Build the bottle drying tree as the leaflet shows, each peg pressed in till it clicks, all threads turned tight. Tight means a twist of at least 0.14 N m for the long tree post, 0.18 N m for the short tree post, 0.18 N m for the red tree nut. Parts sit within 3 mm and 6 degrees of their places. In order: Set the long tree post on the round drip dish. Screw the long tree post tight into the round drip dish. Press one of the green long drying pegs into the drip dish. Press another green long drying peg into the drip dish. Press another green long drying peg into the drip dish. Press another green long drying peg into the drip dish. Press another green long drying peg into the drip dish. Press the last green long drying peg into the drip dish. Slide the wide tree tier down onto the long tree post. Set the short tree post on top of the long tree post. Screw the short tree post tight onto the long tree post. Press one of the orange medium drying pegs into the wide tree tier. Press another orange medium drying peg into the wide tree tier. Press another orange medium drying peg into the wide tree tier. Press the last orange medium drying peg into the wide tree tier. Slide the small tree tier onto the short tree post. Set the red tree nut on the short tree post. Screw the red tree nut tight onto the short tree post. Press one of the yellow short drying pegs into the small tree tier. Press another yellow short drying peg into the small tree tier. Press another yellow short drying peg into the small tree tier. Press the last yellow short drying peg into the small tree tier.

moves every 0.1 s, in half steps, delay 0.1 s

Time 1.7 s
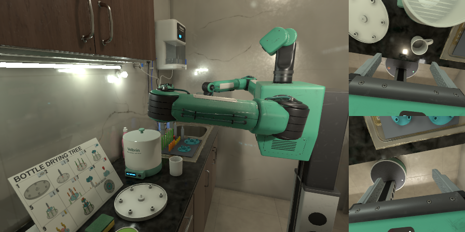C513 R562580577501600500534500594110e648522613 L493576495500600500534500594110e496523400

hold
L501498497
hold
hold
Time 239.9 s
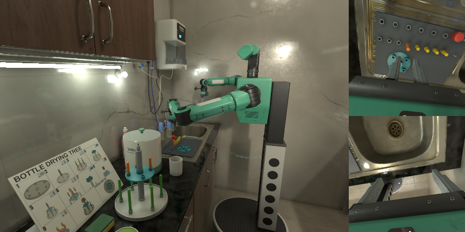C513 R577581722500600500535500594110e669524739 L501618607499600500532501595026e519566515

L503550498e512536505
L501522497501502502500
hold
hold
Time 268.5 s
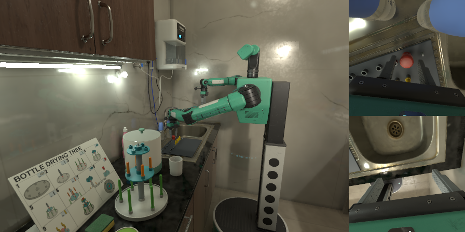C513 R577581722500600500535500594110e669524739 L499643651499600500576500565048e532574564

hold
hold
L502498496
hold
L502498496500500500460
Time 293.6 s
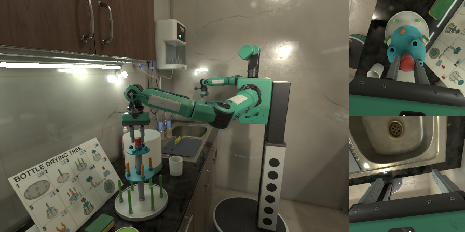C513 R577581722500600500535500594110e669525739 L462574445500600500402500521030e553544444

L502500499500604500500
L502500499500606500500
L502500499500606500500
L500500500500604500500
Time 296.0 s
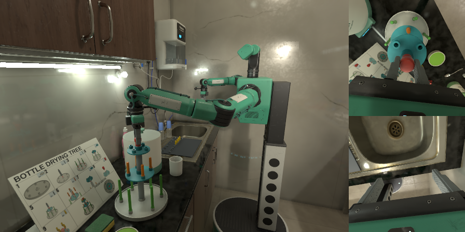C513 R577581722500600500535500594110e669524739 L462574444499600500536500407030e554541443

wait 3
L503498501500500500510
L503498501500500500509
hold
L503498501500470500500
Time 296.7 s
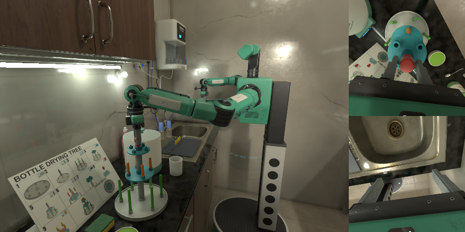C513 R577581722500600500535500594110e669524739 L462574444499600500536500407039e554541443

L504498502500428500500
L504498502500404500500
L503498501500398500500
L503496501500396500500
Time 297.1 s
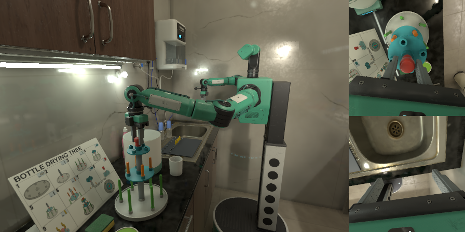C513 R577581722500600500535500594110e669524739 L462574445499600500584501446039e553542443

L503496501500396500500
L504498500500396500500
L504498500500396500500e497498502
L503498501500396500500
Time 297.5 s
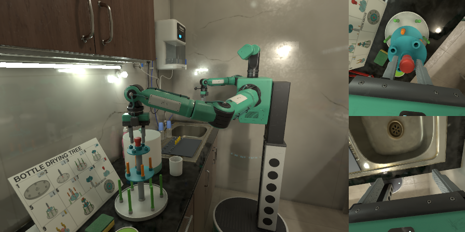C513 R577580722500600500535500594110e669524739 L462574445500600500598500521039e553543444

L502496499500396500500
L503498501500394500500
L503498501500394500500
L503498501500396500500
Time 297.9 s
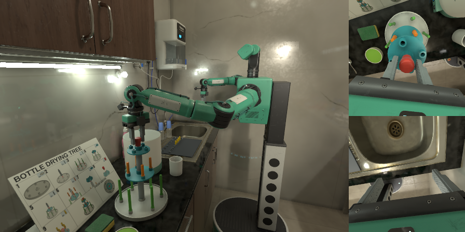C513 R577581722500600500535500594110e669524739 L462574445500600500554500584039e553543444

L503498501500396500500
L503498501500396500500e497496502
L504498500500396500500
L504496500498396501500
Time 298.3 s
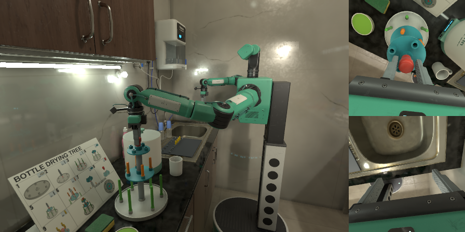C513 R577581722500600500535500594110e669524739 L462574445500600500480500598039e553543444

L503498501500396500500
L503498501500396500500
L503498501500396500500
L503498501500396500500
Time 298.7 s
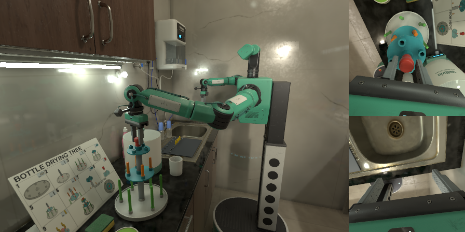C513 R577581722500600500535500594110e669524739 L462574445500600500417500555039e552545444

L503498501501396502500
L503498501499396503500
L503498501498396501500e497498502
L503496501500396500500
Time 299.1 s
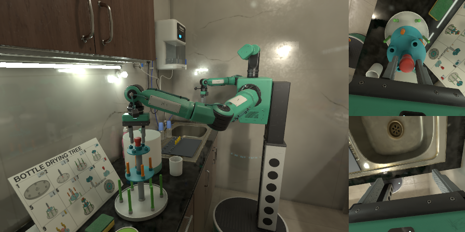C513 R577580722500600500535500594110e669524739 L462574445499600500402499480039e552545445

L503496501500396500500
L503498501500422500500
L503498501500464500500
hold
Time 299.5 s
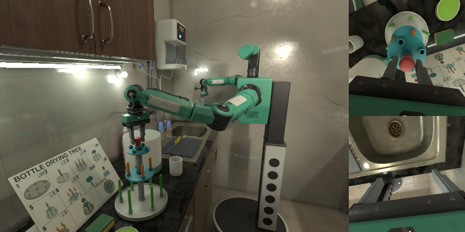C513 R577581722500600500535500594110e669524739 L462574445500600500427500432039e552546445

L503498501500500500461
hold
hold
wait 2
L503498501501528502500
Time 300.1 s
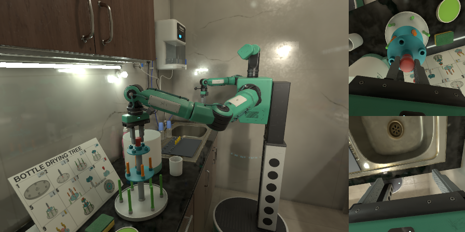C513 R577581722500600500535500594110e669524739 L462574445500600500427500432030e552546445

L503500501501570502500
L503500501500596500500
L503500501500604500500
L502500499500604500500
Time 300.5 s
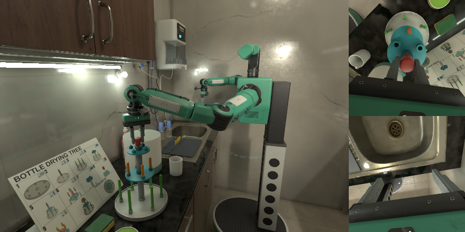C513 R577581722500600500535500594110e669524739 L462574445500600500402500479030e552546445

L502500499500604500500
L503500501500604500500
L503500501500604500500e497492499
L502500499500604500500
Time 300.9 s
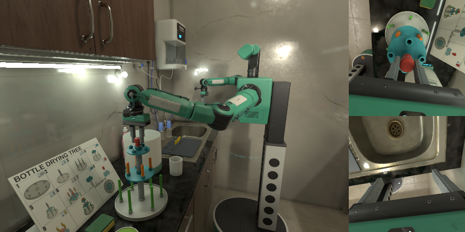C513 R577581722500600500535500594110e669524739 L462574445500600500415500553030e553545444

L502500499500604500500
L500500500500606500500
L501500502500606500500
L501500502500604500500
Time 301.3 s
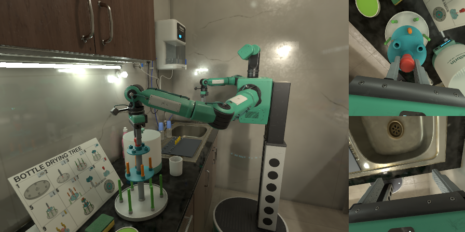C513 R577580722500600500535500594110e668524739 L462574445500600500478500598030e553544444

L500500500500604500500
L501500502500604500500e500492500
L501500502500604500500
L501500502500604500500
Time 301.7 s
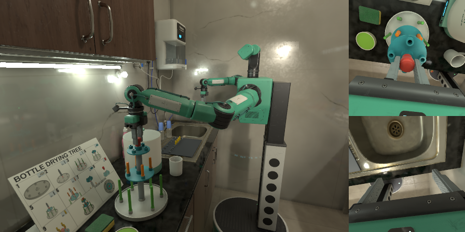C513 R577580722500600500535500594110e668524739 L462574444499600500553500585030e553543444

L501500502500606500500
L501500502500606500500
L502500503500604500500
L502500503500604500500
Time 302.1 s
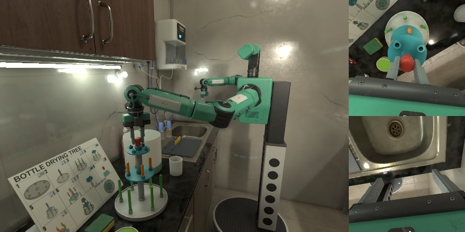C513 R577581722500600500535500594110e668524739 L462574444499600500597501523030e553543444

L502500503500604500500
L502500503500604500500
L502500503500606500500e498496501
L502500503500606500500
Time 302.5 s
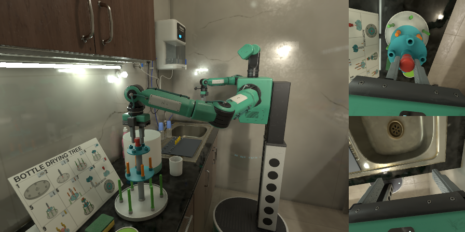C513 R577580722500600500535500594110e669524739 L462574444499600500585501448030e553542443

L504500502500604500500
L504500502500578500500
L504500502500536500500
hold
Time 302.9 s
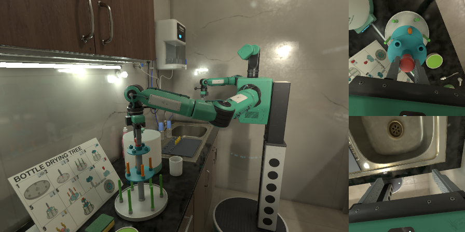C513 R577581722500600500535500594110e669524739 L462574444499600500537500407030e553542443

hold
L503498501500500500500
hold
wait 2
L503498501500500500510
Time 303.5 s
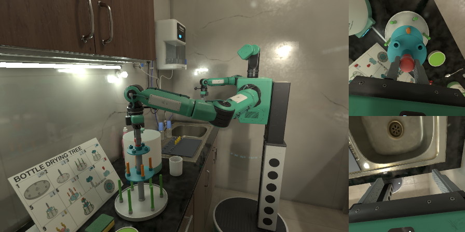C513 R577581722500600500535500594110e669525739 L462574444499600500536500407030e553542443

L503498501500500500509
L503498501500494500500
L503498501500458500500
L504498502500420500500
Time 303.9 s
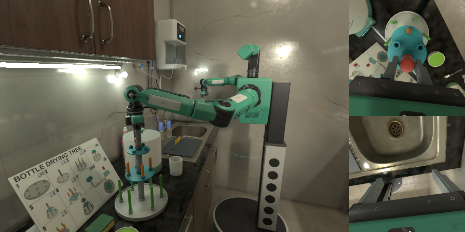C513 R577581722500600500535500594110e669525739 L462574444500600500548500412039e553542444

L504498502500400500500
L503498501500396500500
L503498501500394500500
L504496500500394500500
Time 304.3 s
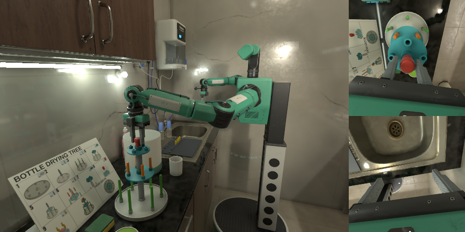C513 R577581722500600500535500594110e669525739 L462574445500600500595501470039e553543444

L504496500500396500500
L502498499500396500500e495496503
L503498501500394500500
L503496501500394500500
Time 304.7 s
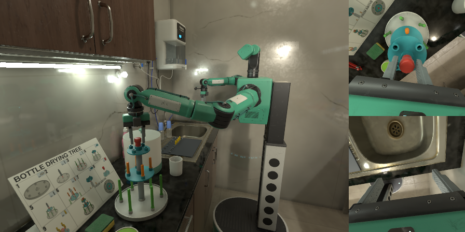C513 R577581722500600500535500594110e669525739 L462574445499600501589500546039e553543444

L503498501500396500500
L503498501500396500500
L503498501500394500500
L503498501500394500500
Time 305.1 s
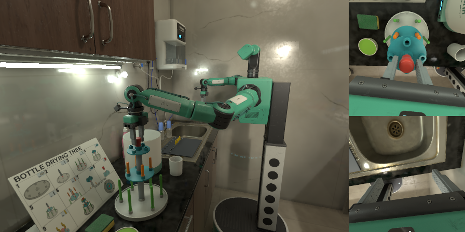C513 R577581722500600500535500594110e669525739 L462574445499600500530500595039e553544444

L503498501500396500500
L503498501500396500500
L503498501500396500500e493500504
L503498501500394500500
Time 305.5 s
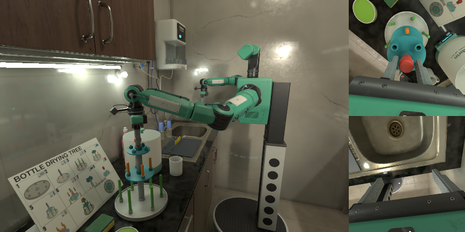C513 R577581722500600500535500594110e669525739 L462574445500600500454500589039e552545444

L504496500500394500500
L503498501500396500500
L503498501500396500500
L503498501500396500500
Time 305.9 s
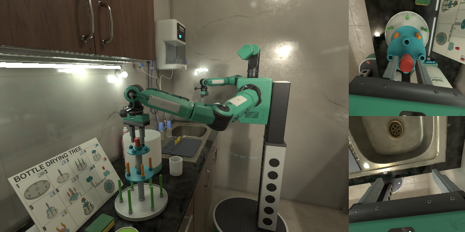C513 R577581722500600500535500594110e669525739 L462574445500600500405500530039e552546445

L503498501498394501500e495500503
L503498501498394501500
L504496500501396502500
L504498500501400502500
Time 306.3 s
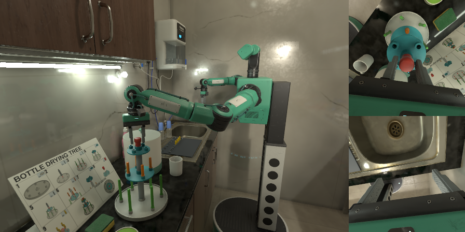C513 R577581722500600500535500594110e669524739 L462574445499600500411500454039e552547445

L503498501500434500500
L503498501500476500500
hold
L503498501500500500461
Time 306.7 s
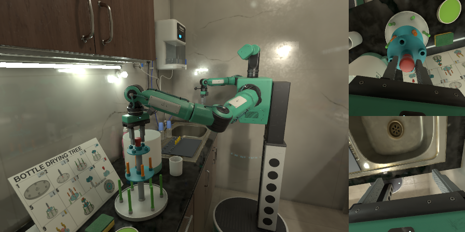C513 R577581722500600500535500594110e669524739 L462574445500600500429500430039e552548445

hold
hold
hold
L503498501500506500500
L503498501500540500500
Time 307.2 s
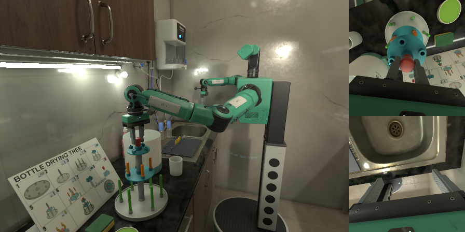C513 R577581722500600500535500594110e669524739 L462574445500600500428500430030e552548445

L503500501500578500500
L503500501500598500500
L503500501500602500500
L502500499500604500500e499488498
